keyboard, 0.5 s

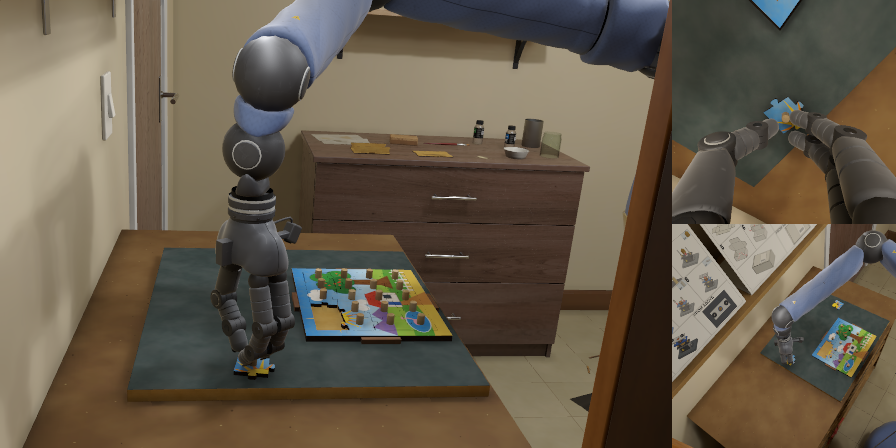R -88 451 874, 0 100 0, 70 0 -72, 13, tips 0 -19 177, 15 17 179, -15 17 178. Base. Camera 510, 2 30 95, 100 -7 0

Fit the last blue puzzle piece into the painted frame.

> f10 x10 thumb 0 3 -1 index 0 -1 -1 middle 0 -9 0
